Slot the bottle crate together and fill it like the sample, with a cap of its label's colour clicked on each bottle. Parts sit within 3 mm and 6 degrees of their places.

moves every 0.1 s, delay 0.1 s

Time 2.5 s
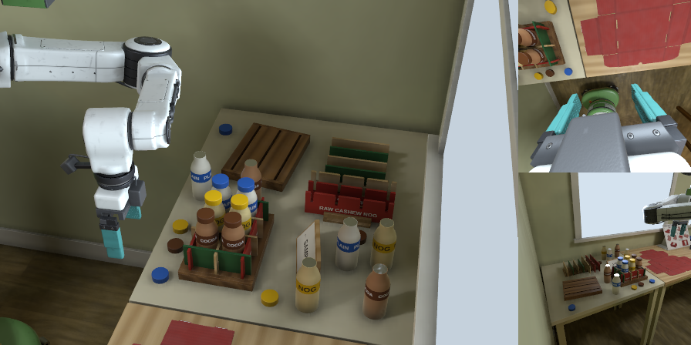C539 R436728486500600500483500401094e441685566

hold
B501501500
B504502501
B509505503
R500500500 B513508504
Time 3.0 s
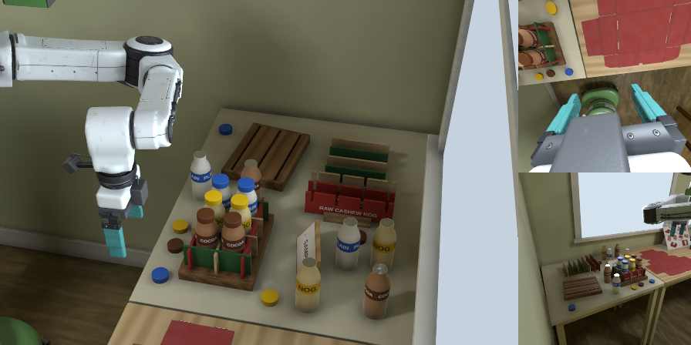C539 R438728487500600500483500401094e443685568

B517510505
B521511506
B524513507
B527516508
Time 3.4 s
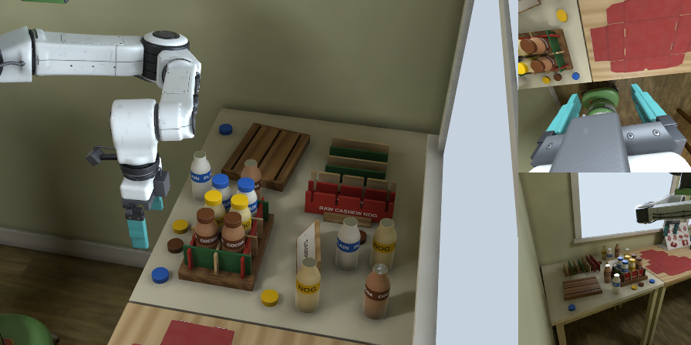C539 R449728493500600500485500401094e452685575

B530518509
B533519510
B535520511
B536520511
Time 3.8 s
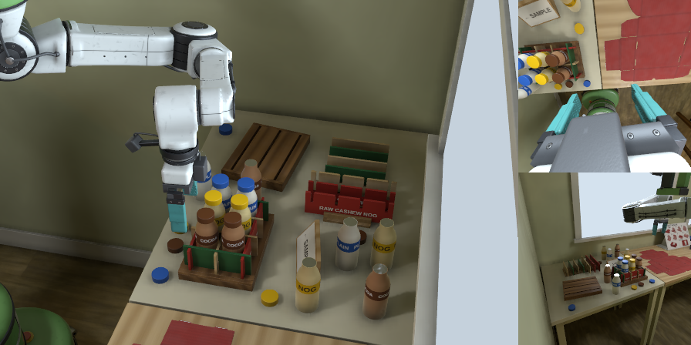C539 R467728505500600500488500401094e467685586

B536521511
B537522511
B537522511
B536521511
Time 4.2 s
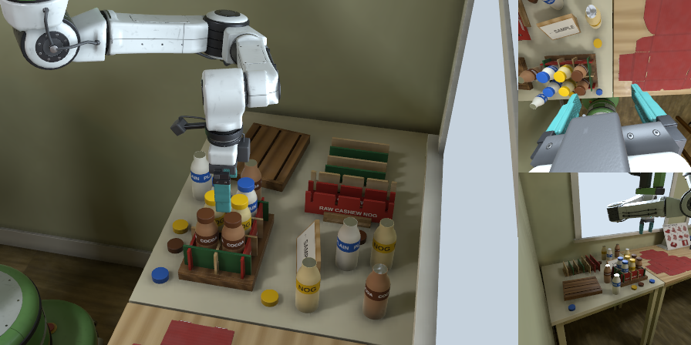C539 R486728519500600500492500400094e484685600

B535520511
B534519511
B532518510
B529517508
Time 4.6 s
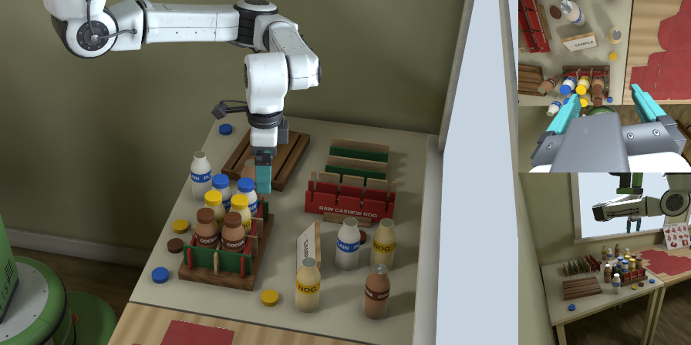C539 R504728532500600500495500400094e499685613

B526515508
B523513507
B520511506
B516509505
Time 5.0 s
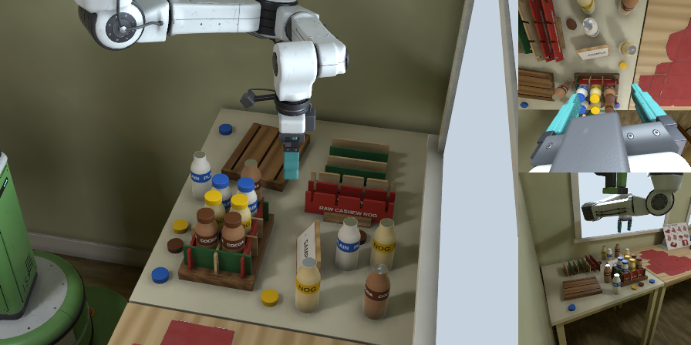C539 R516728541500600500497500400094e509685622

B511507504
B507504502
hold
hold
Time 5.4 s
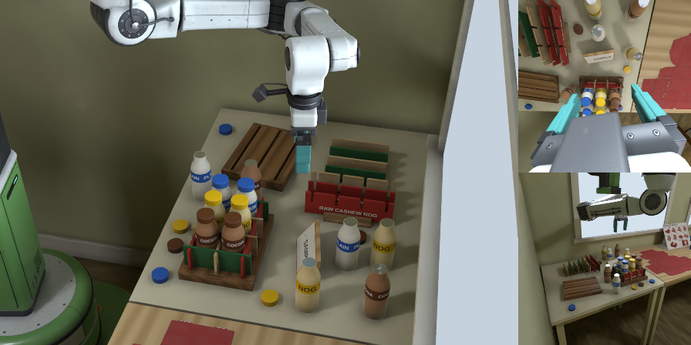C539 R520728544500600500498500400094e512685625

hold
hold
hold
hold
R503505504500501500460e499493505
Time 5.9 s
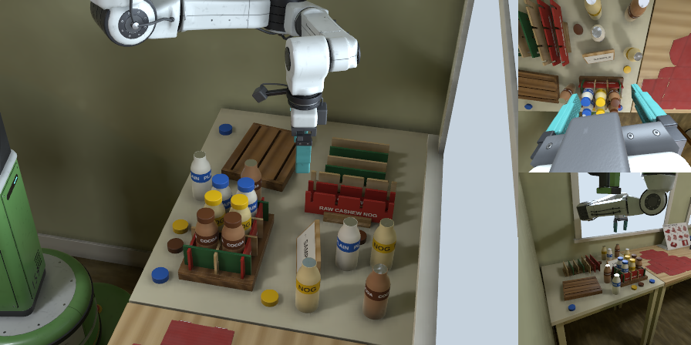C539 R519728544500600500498500400094e512685625

R507512510500501500460e496491513
R513521518500502500460e492499517
R518528524500503500500e488509520
R521534528500503500460e485515523
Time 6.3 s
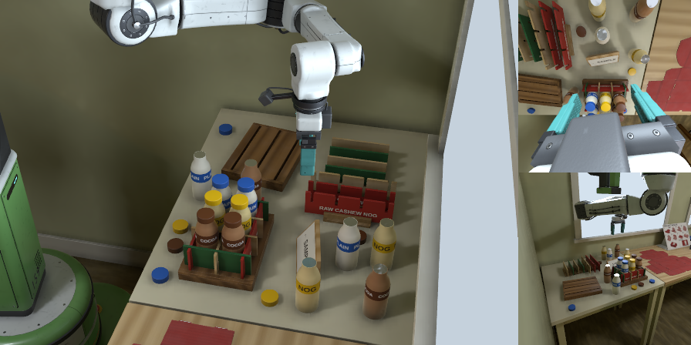C539 R525737551500600500495500400083e509685632

R522536530500504500460e484516522
R522537531500504500460e484516519
R523536531500504499460e484516517
R523536530500504499462e484521513
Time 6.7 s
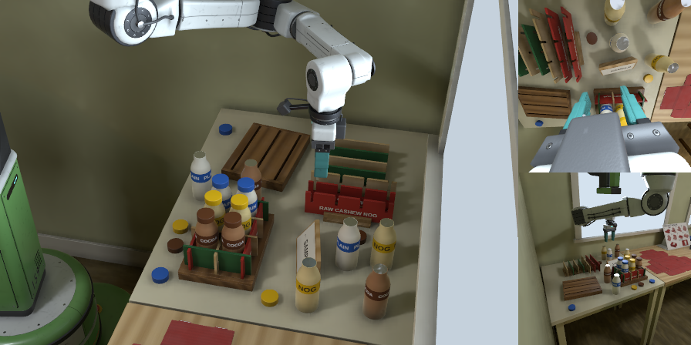C539 R534752564500600500489500401047e503692640

R522536530500504500500
R522536530500503500500
R522536530500503500500
R522536530500504499500
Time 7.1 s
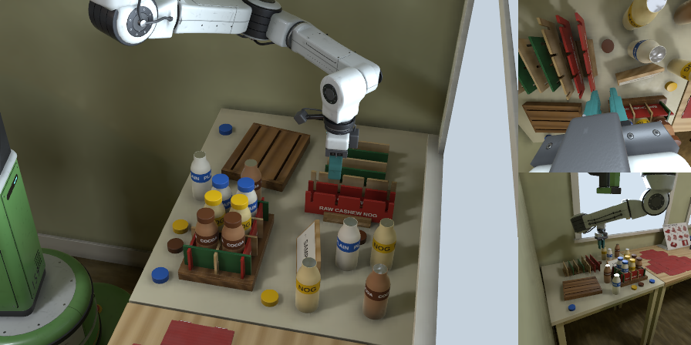C539 R544768577499600500484500401018e497700644

R522536530500504499500
R522535529500504500500e496510499
R520531527500503500500e498508497
R515523520500502499500e499507497
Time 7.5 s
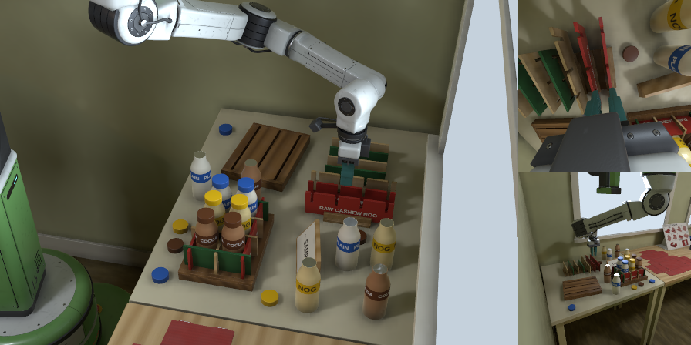C539 R554783589499600499478499402018e495704643

R509516513
R505507506501501499500
hold
R500499500500500500500
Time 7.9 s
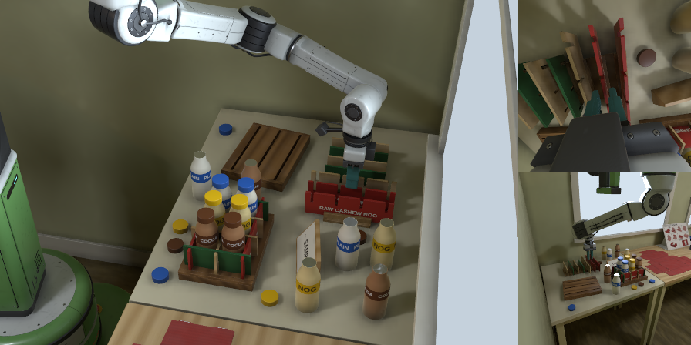C539 R556787593500600500477500403018e495706643

hold
R500501500
R499509499
R499517499
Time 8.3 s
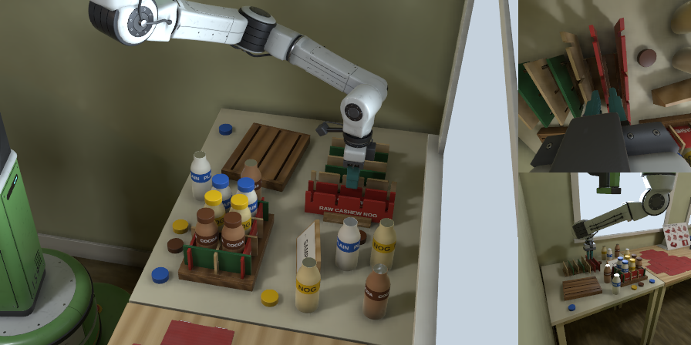C539 R556789593500600500477500403018e494707642

R499520499
R500517500
R499510500
hold
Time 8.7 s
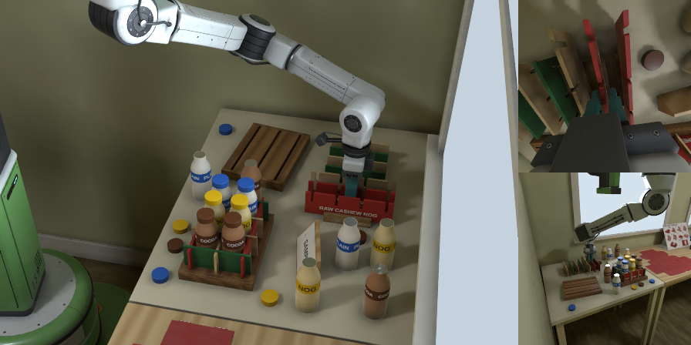C539 R556796592500600500477500403018e494711640

hold
R500499500500500500482
hold
hold
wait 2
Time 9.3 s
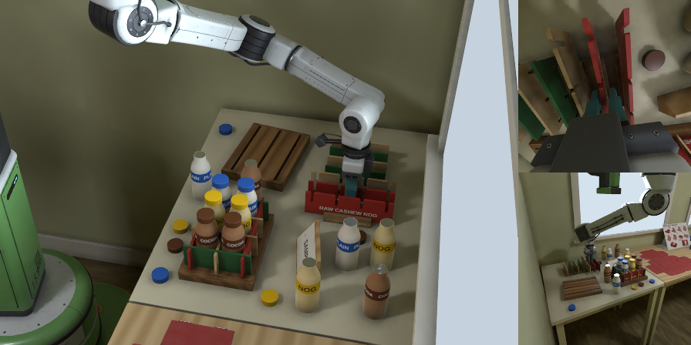C539 R556796592500600500477500403010e494711640

hold
R500498500
R500492500
R500484500
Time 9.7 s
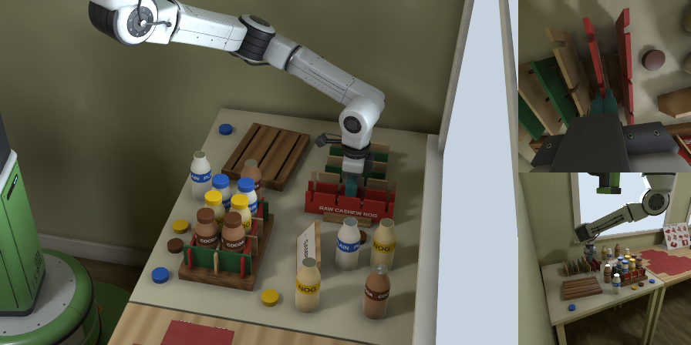C539 R556795592500600500477500403005e494710641

R500470500e502484509
R500459500e503478512
R500458500e503478511
R499465500e502483508
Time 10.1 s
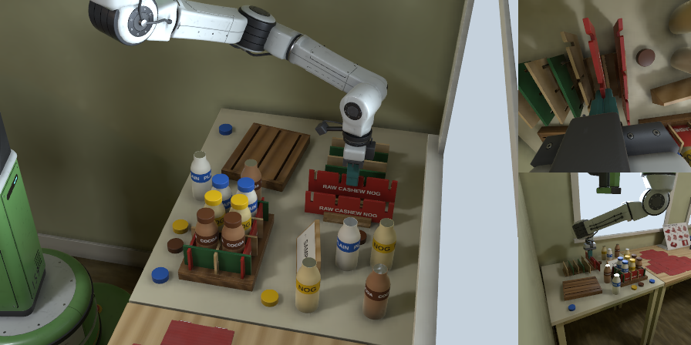C539 R556782592500600500477500403005e495702645

R500476500e502489504
R500486500e501492503
R500494500e501496501
hold
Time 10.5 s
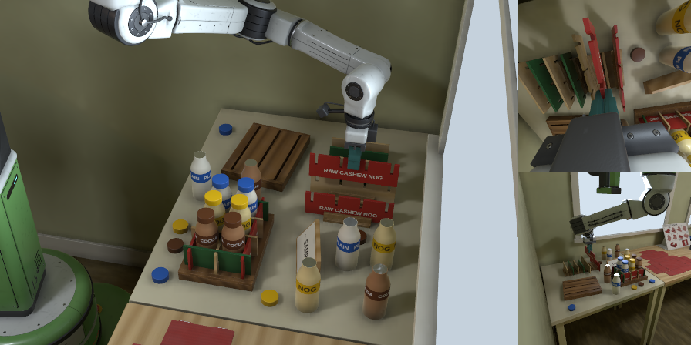C539 R556773592500600500477500403005e495699646

hold
hold
R495498503500498500500
R490497508500494500500
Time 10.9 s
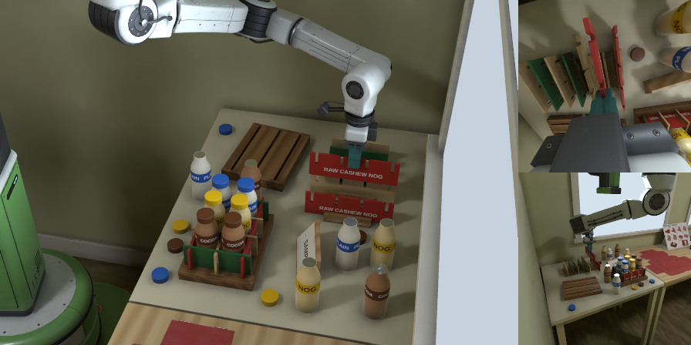C539 R555773593500600500478500402005e495699647

R483495515500489501500
R476494521500486502500
R472494524500483502500
R471496525500482502500
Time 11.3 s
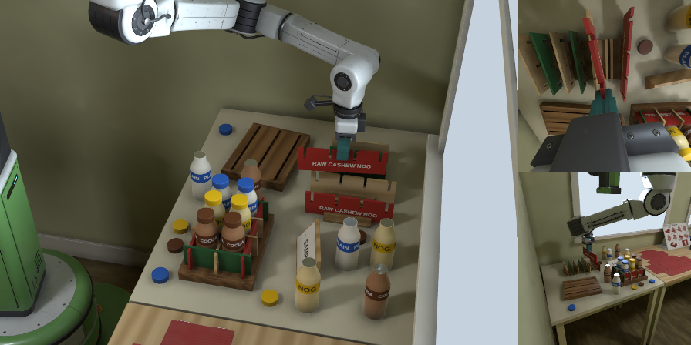C539 R546770601498600500498500400005e486699656

R470498526500482502500e470501523
R470499526500482502500e469501522
R470500525500482502500e469502519
R471501525500482502500
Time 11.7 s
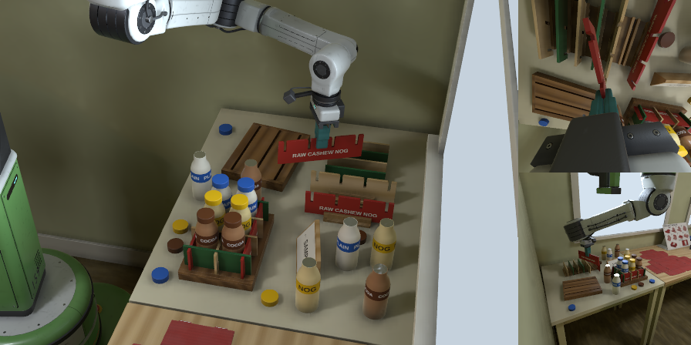C539 R534770612496600499524500403005e473700665

R471501526500482502500
R470501526501482503500
R470503525501482503500
R470506525501482502500
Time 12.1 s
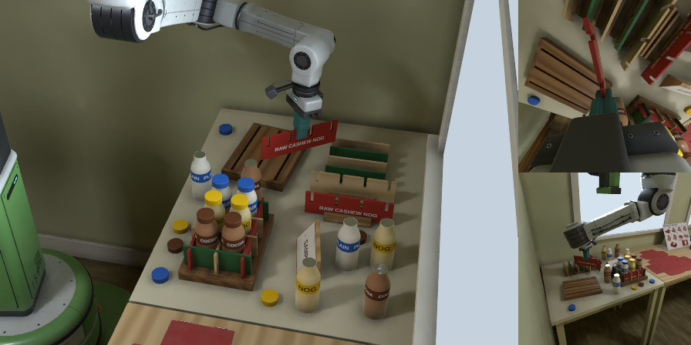C539 R521771623493600498549502413005e458702671

R470508526501481502500e464502510
R471510526501481502500
R471512525501482502500
R470512525501482502500
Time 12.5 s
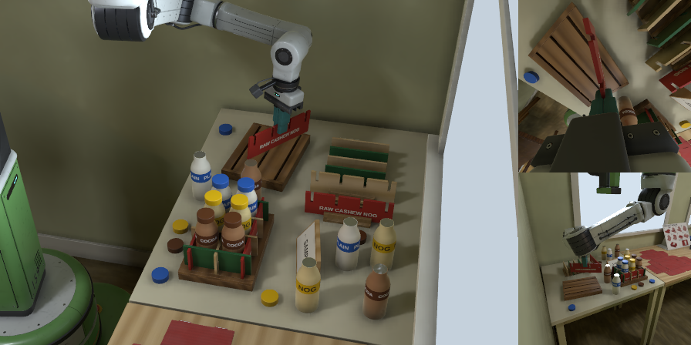C539 R509776634491600497571504430005e442704675

R470512526502482503500
R471512526502482503500
R472511524502483502500
R474510522502484502500
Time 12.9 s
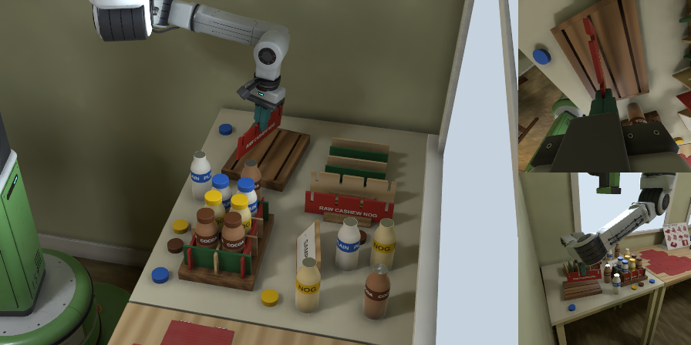C539 R496781645489599497587508451005e427707675

R480508517501488502500e478500499
R487505511500492501500e486498500
R493502506
hold
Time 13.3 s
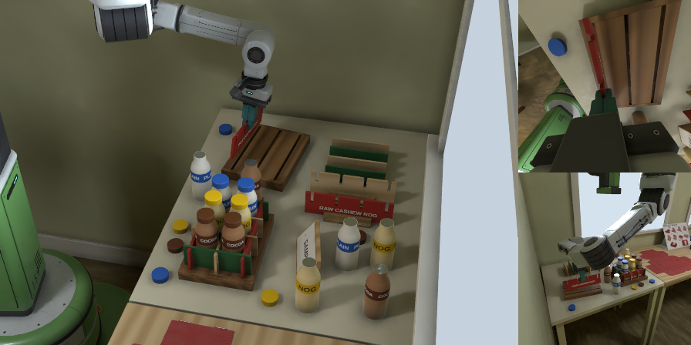C539 R490783651488599496592510463005e420707674

R500499500501500500500
hold
hold
R500509501
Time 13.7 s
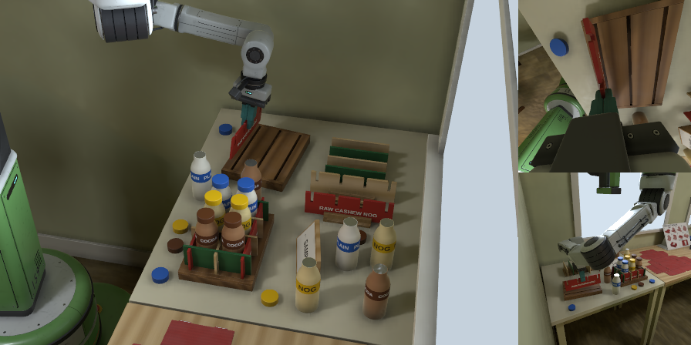C539 R490783651488599497592510463005e420707674

R500518501
R500518501500501500500
R501512501
R502506502500500499500
